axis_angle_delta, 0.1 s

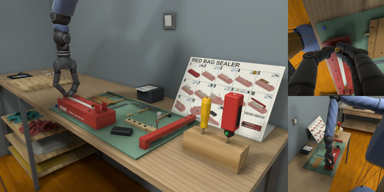R 532 156 97, -1 -1 -100, 100 -8 -1, 2, tips 0 -14 177, 15 11 178, -15 10 179. Camera 261 -917 406, 54 79 -30, 82 -57 0

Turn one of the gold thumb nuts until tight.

position: 0.0 0.2 0.0; rotation: 0.00 0.00 -1.00 16.0; gripper: 0.0; thumb: 0.0 0.6 -0.2; index: 0.0 -0.1 -0.1; middle: 0.0 -0.4 -0.2
